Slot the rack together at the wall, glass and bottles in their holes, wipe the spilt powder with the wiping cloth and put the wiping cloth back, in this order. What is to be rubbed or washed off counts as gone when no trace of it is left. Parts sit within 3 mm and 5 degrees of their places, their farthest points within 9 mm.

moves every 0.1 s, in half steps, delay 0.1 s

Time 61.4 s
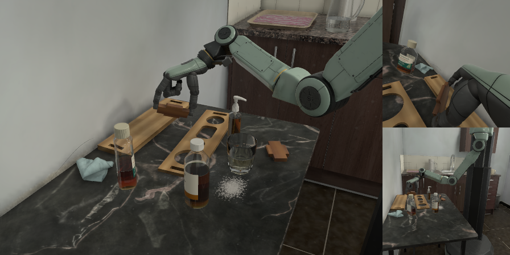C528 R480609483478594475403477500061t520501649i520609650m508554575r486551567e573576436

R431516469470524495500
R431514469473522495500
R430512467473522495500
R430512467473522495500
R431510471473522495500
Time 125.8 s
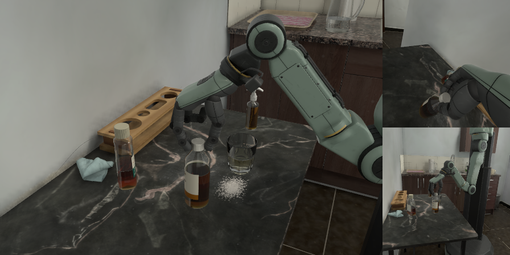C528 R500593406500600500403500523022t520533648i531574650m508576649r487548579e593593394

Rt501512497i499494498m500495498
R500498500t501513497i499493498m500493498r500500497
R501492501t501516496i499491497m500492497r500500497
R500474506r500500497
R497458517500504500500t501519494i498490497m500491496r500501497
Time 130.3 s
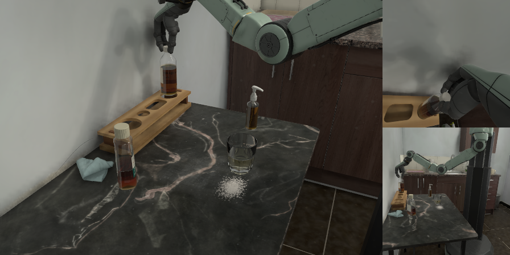C528 R477576534500600499445500583019t520536648i531573650m507575649r487552567e552550453

R500526500
R500530500
R501534499
R501532499
R501528499
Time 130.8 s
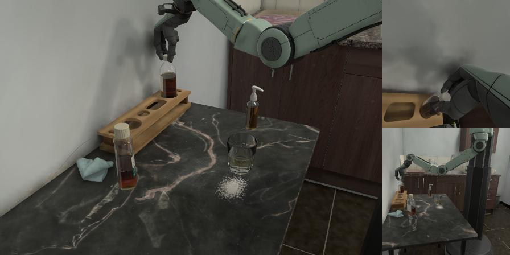C528 R477585534500600499445501583019t520536648i531573650m507575649r487552567e554553451

R500518500
R500512500
hold
hold
hold
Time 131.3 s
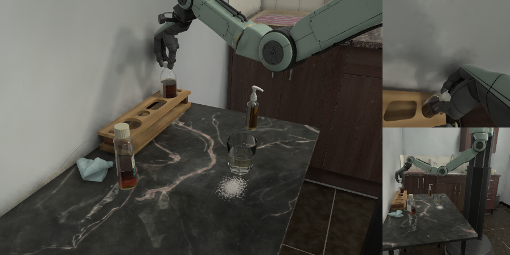C528 R477589534500600499445500583019t520536648i531573650m507575649r487552567e554554451

hold
R501502499t501511497i499494498m500495498
Rt499500500i500499500m500499500
R500500500t500499500i500501500m500501500
hold
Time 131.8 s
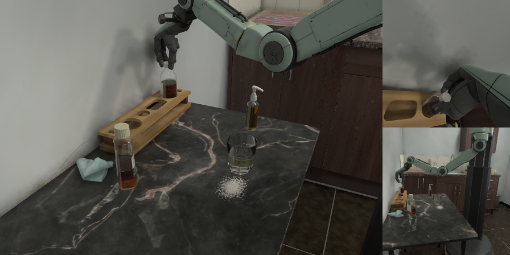C528 R477589534500600499445500583023t520533648i531574650m507576649r487552567e554554451

Rt500501500i500501500m500501500
Rt500500499i500501500m500501500
Rt500496500i500506500m500506500r500500501
Rt500491500i500513500m500511500r500498506
Rt500487500i500516500m501513500
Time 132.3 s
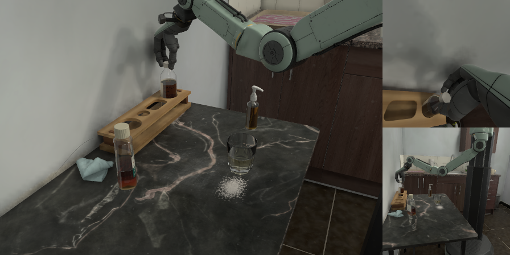C528 R477589534500600499445500583033t520529648i531580650m507582649r487551569e554554451

Rt500488500i500513500m501511500r500499506
Rt500489500i500511500m501510500r500499506
Rt500490500i500510500m500510500r500499506
Rt500491500i500510500m500510500r500499505
Ri500506500
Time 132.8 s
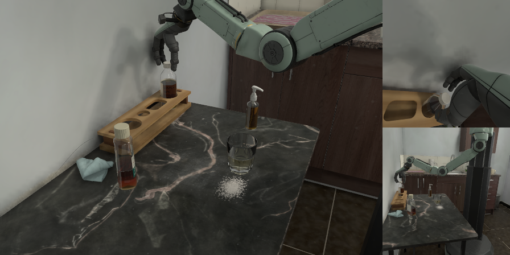C528 R477589534500600499445500583068t520512648i531600650m508599649r487549579e554554451

hold
hold
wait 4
R500488500
R500468500
R514454495500502503500
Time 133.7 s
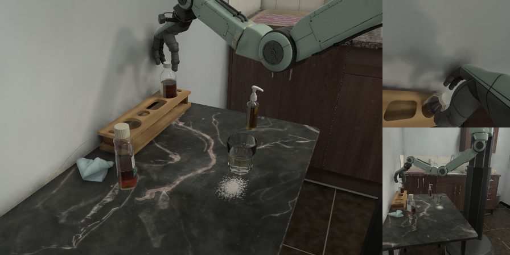C528 R477586534500600500445500583074t520509648i531602650m508603649r487549580e554553451

R541452488497502506500
R566466482494502511500
R584488475493506515500
R596506467491508517500
R599516458491510520500
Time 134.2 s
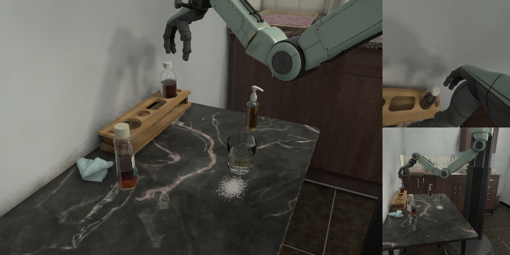C528 R492579530489599497448497586074t520509648i531602650m508603649r487549580e566566447

R597522451490514521500
R596526447490516521500
R596524444490516521500
R596524444488516522500
R596520444488518522500
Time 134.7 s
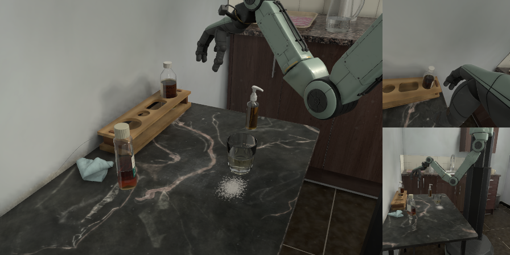C528 R517584515468594492461494592074t520509648i531602650m508603649r487549580e588584431

R597516446487518521500
R599512450487516521500
R597510457487512521500
R584512467487510518500
R560518479490508515500
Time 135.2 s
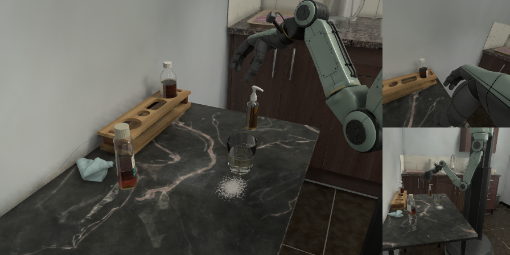C528 R543587502448585489476498597074t520509648i531602650m508603649r487549580e603592412

R534520489493504510500
R514512498
hold
hold
hold
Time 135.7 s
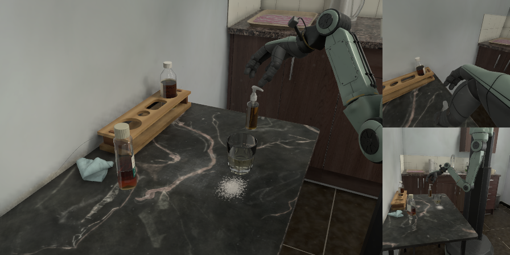C528 R549589500443581487479500598074t520509648i531602650m508603649r487549580e606593408

R501500499
hold
R501502501
R501502501
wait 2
R500518497t500505500i500497500m500497500
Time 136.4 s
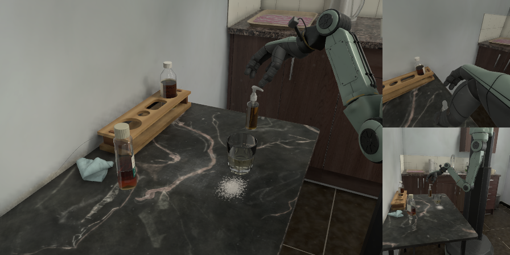C528 R549590500443581487479501598074t520509648i531602650m508603649r487549580e606593408

R500538497t500507500i500495500m500495500
R500550497i500495500
R500552497t500505500i500495500m500495500
R500554500t500504500i500495500m500495500
R500554500t500504500i500495500m500495500
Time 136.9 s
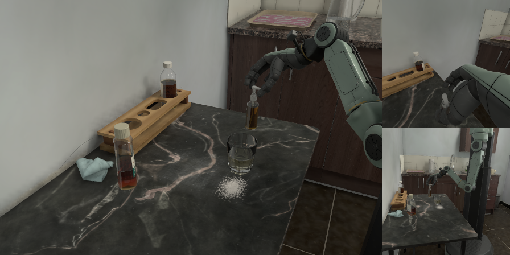C528 R549601499443581487478501598061t520516648i531596650m508597650r487549580e607594401

R500550500t500504500i500495500m500495500
R501544499i500495500m500495500
R501534499t500503500i500495500m500496500
R500526500t500503500i500495500m500496500
R499514499t500503500i500495500m500496500
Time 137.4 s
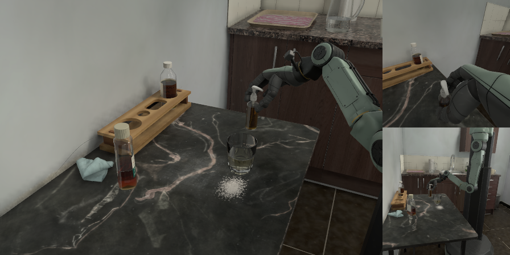C528 R549613499443581487479501598048t520521648i531588650m508589649r487549580e608594397

Rt500504500i500495500m500496500
Ri500495500m500496500
Rt500504500i500495500m500496500
Ri500495500m500496500
Rt500503500i500495500m500496500
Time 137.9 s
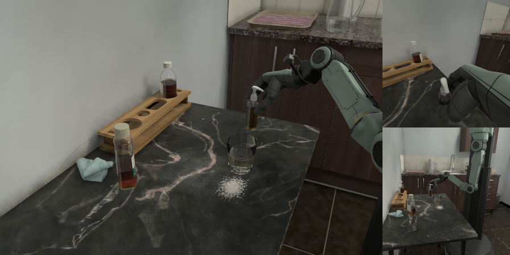C528 R549614499443581487479501598037t520526648i531581650m508583649r487549580e608594397

Rt499503500i500495500m500496500
Rt499500501i499500500m500496501
Ri499498499m500501500
Rt501507499i499496499m500498499r500500499
Rt501513497i500493498m500496498r500500496
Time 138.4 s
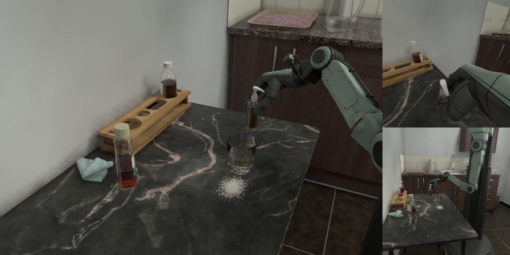C528 R549614499443581487479500598034t519526649i530578650m508580650r487549580e608594397

R499500501t502516496i499492498m500493498
R499500501t501514497r500500496
Rt501515497i499490498m499492498r500500497
Rr500500497
Rr500501497
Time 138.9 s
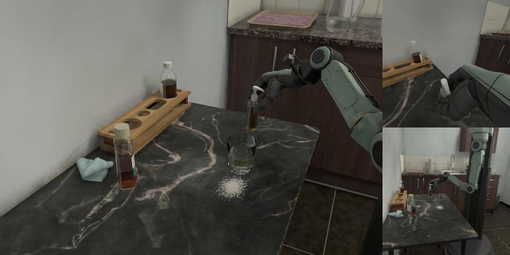C528 R549614499443581487479501598030t520529648i531577650m508579650r487549574e608594397

R500498500
R500496500r500501497
R497484500
R494466500r500501497
R475456499500498500500
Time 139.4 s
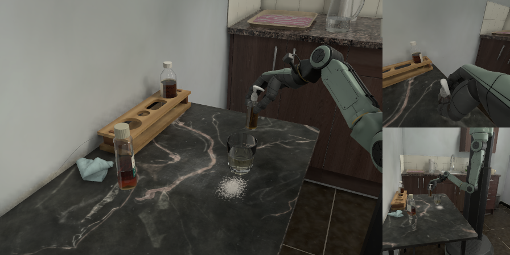C528 R548612499443581487479501598030t519529649i531576650m508579650r487550570e607594398

R441460499500492500500
R412468498500488500500t502516496r500501499
R401478498500488500500
R397480499500488500500
R397480499501486501500
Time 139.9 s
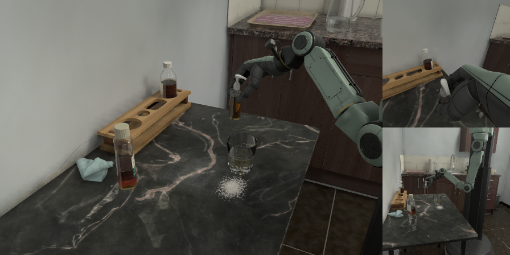C528 R528603499444581482471501596030t519529648i531576650m508579650r487552568e601592409

R397480496500486503500
R398478498499488501500
R400474499500490500500
R398472498501490501500
R398470498501490501500
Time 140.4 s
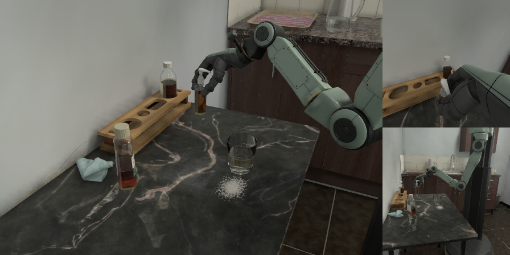C528 R500597498447581475459501591030t519529648i531576650m508579650r487552568e588587421

R401466498501490501500
R402464499501490501500
R402462499501490501500
R405466499499490501500
R411474499499490501500
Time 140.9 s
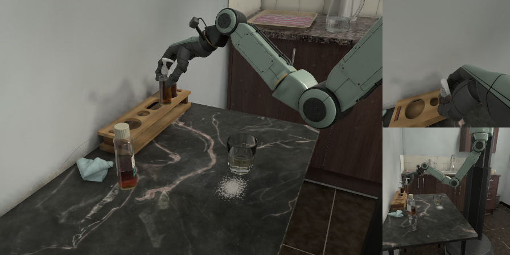C528 R472588497449581470450501587030t519529648i531576650m508579650r487552568e571577432

R432490501501492501500
R462510503501494501500
R486518502t503516496
R499510501
R503504500
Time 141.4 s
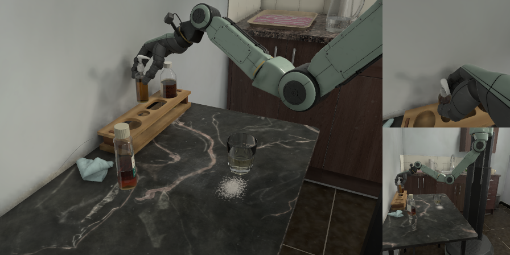C528 R460588497451581467445501583030t520529648i531576650m508579650r487552568e565573435

hold
hold
hold
R499510501501500499500
R496522504503500497500
